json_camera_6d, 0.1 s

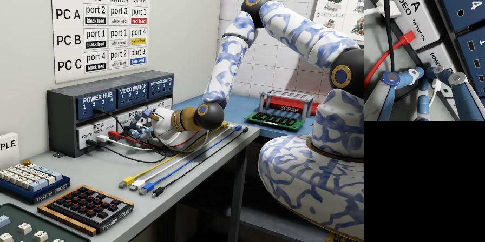R -137 24 1069, -83 15 54, 31 -68 67, 4, tips 0 -10 146, 9 6 146, -9 2 146. Base. Camera 383, 6 -95 -29
{"arm": {"position": [-0.137, 0.024, 1.069], "rotation": [-0.465, -0.718, -0.518, 0.306, -0.679, 0.667], "gripper": 0.004, "thumb": [0.000, -0.010, 0.146], "index": [0.009, 0.006, 0.146], "middle": [-0.009, 0.002, 0.146]}, "base": [0.000, 0.000, 0.000]}

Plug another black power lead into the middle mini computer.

{"arm": {"position": [-0.144, 0.021, 1.072], "rotation": [-0.459, -0.719, -0.522, 0.308, -0.680, 0.665], "gripper": 0.000, "thumb": [0.000, -0.005, 0.144], "index": [0.003, 0.002, 0.143], "middle": [-0.002, 0.001, 0.143]}, "base": [0.000, 0.000, 0.000]}
